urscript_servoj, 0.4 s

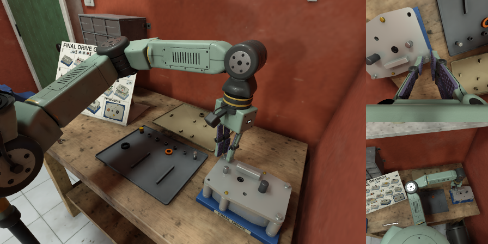R joints -43 107 80 102 71 96 111, 699 -93 97, 0 0 -100, -13 99 0, 17. Torso joints 614. Base. Camera 410 -372 432, 40 74 -54, 89 -46 4
servoj([-0.7434, 1.8652, 1.3926, 1.7810, 1.2451, 1.6755, 1.9348])
rq_move(218)
set_torso([0.614])
set_base([0.000, 0.000, 0.0000])

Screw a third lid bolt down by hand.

servoj([-0.7565, 1.9244, 1.4354, 1.7835, 1.1981, 1.6146, 1.0225])
